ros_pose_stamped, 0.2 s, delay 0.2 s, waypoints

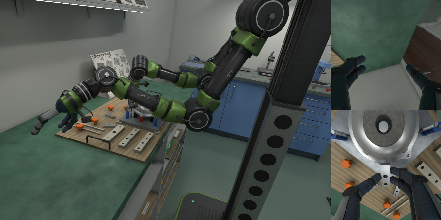R 574 57 105, 0 2 -100, -73 68 1, 16, tips 0 -17 145, 12 17 147, -12 15 146. L 636 523 180, 52 27 -81, 4 94 34, 89, tips 0 53 145, 12 -53 146, -12 -53 146. Base. Camera 142 983 560, 23 -88 -41, -94 -31 12
right_pose: {position: {x: 0.5742, y: 0.0569, z: 0.1054}, orientation: {x: -0.398, y: 0.917, z: 0.007, w: 0.005}}
right_gripper: {position: 0.0160}
right_thumb: {thumb_x: 0.0000, thumb_y: -0.0174, thumb_z: 0.1448}
right_index: {index_x: 0.0115, index_y: 0.0167, index_z: 0.1466}
right_middle: {middle_x: -0.0115, middle_y: 0.0147, middle_z: 0.1463}
left_pose: {position: {x: 0.6356, y: 0.5230, z: 0.1800}, orientation: {x: 0.066, y: 0.949, z: 0.162, w: 0.261}}
left_gripper: {position: 0.0891}
left_thumb: {thumb_x: 0.0000, thumb_y: 0.0534, thumb_z: 0.1452}
left_index: {index_x: 0.0115, index_y: -0.0527, index_z: 0.1462}
left_middle: {middle_x: -0.0115, middle_y: -0.0529, middle_z: 0.1461}
base: {forward: 0.0000, left: 0.0000, turn_left: 0.000}

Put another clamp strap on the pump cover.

right_pose: {position: {x: 0.5735, y: 0.0569, z: 0.1001}, orientation: {x: -0.398, y: 0.917, z: 0.007, w: 0.005}}
right_gripper: {position: 0.0006}
right_thumb: {thumb_x: 0.0000, thumb_y: -0.0102, thumb_z: 0.1425}
right_index: {index_x: 0.0115, index_y: 0.0123, index_z: 0.1452}
right_middle: {middle_x: -0.0115, middle_y: 0.0080, middle_z: 0.1445}
left_pose: {position: {x: 0.6360, y: 0.5227, z: 0.1797}, orientation: {x: 0.068, y: 0.948, z: 0.166, w: 0.262}}
left_gripper: {position: 0.0893}
left_thumb: {thumb_x: 0.0000, thumb_y: 0.0535, thumb_z: 0.1455}
left_index: {index_x: 0.0115, index_y: -0.0534, index_z: 0.1463}
left_middle: {middle_x: -0.0115, middle_y: -0.0529, middle_z: 0.1463}
base: {forward: -0.0003, left: 0.0000, turn_left: 0.000}
